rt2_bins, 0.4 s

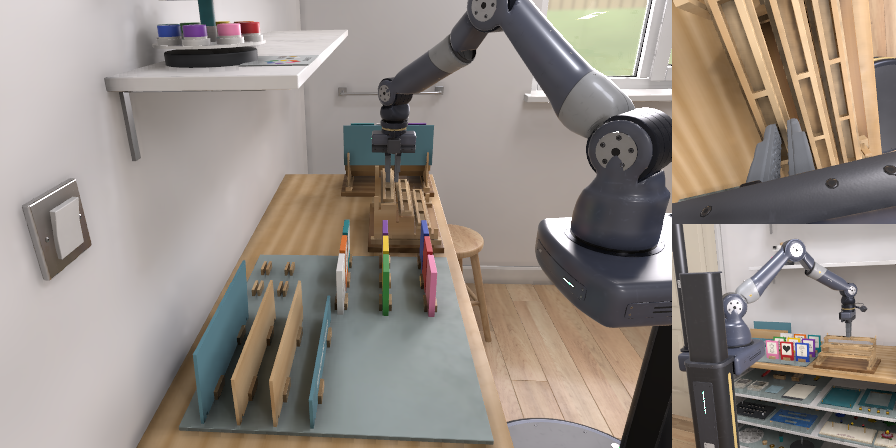R 398 -459 150, 1 -1 -100, -99 13 -1, 10. Base. Camera 595 812 581, -3 -91 -40, -100 5 -2

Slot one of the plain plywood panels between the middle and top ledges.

0 140 153 139 128 128 128 210 128 128 128
